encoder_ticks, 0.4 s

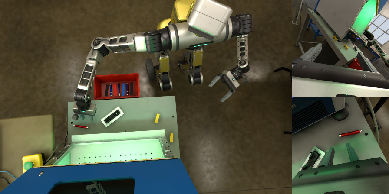R joints -35 59 53 91 -112 72 -4, 330 -650 55, 47 -16 -87, -34 -94 -1, 39. L joints -24 28 -1 138 -94 41 -30, 336 90 115, 55 -84 -7, -74 -52 42, 110. Torso joints 302. Base. Camera 440 -352 1284, -13 4 -99, 20 98 1
1646,2721,2649,3083,768,2872,2001,39,1778,2368,2033,3618,977,2512,1707,110,302,0,0,2048

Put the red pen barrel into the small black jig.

1685,2770,2569,3058,663,2854,2255,39,1778,2368,2033,3618,977,2512,1707,110,302,0,0,2048
